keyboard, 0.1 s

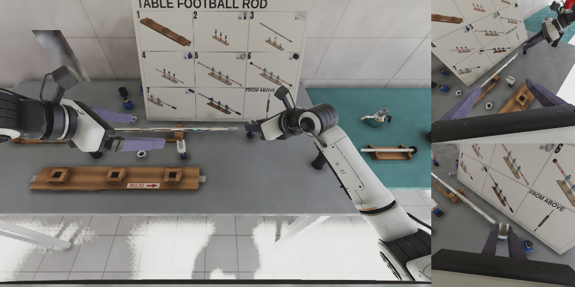R 128 478 453, -38 71 60, 84 0 54, 23. L -190 361 327, 46 71 54, 77 -1 -64, 128. Base. Head 0 52. Camera 1352, 0 79 62, 100 0 0

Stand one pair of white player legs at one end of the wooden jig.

R> a13 r5 s8 q3 x23
